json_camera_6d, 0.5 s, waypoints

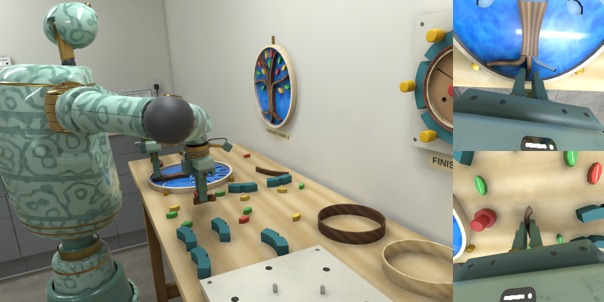R -68 127 983, 8 96 26, 45 20 -87, 8. L -241 76 1226, 8 96 25, 19 23 -95, 14. Base. Camera 416, -8 -96 -26
{"right": {"position": [-0.068, 0.127, 0.983], "rotation": [0.887, -0.188, 0.422, 0.454, 0.196, -0.869], "gripper": 0.008}, "left": {"position": [-0.241, 0.076, 1.226], "rotation": [0.979, -0.124, 0.161, 0.187, 0.235, -0.954], "gripper": 0.014}, "base": [0.000, 0.000, 0.000]}

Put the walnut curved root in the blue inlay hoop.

{"right": {"position": [-0.108, 0.067, 1.022], "rotation": [0.740, -0.228, 0.632, 0.668, 0.142, -0.730], "gripper": 0.000}, "left": {"position": [-0.237, 0.019, 1.277], "rotation": [0.790, -0.218, 0.572, 0.607, 0.150, -0.780], "gripper": 0.042}, "base": [0.000, 0.000, 0.000]}
